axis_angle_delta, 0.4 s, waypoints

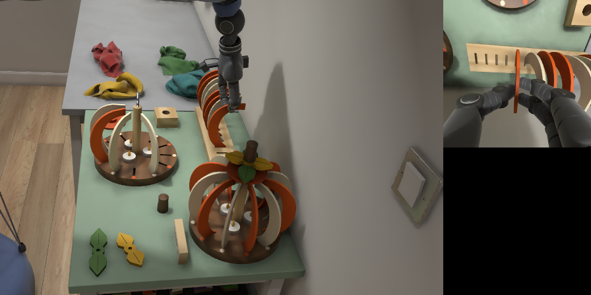R 910 -51 185, 18 10 -98, -3 100 9, 0, tips 0 -12 176, 15 10 178, -15 10 177. Base. Camera 580 -1170 830, 23 79 -57, 97 -19 13

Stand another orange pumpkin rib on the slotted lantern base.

position: -1.0 -0.4 6.3; rotation: 0.02 -0.02 1.00 3.0; thumb: 0.0 2.5 -1.3; index: 0.0 -2.0 -1.0; middle: 0.0 -1.8 -0.8
base: 0.0 0.0 0.0
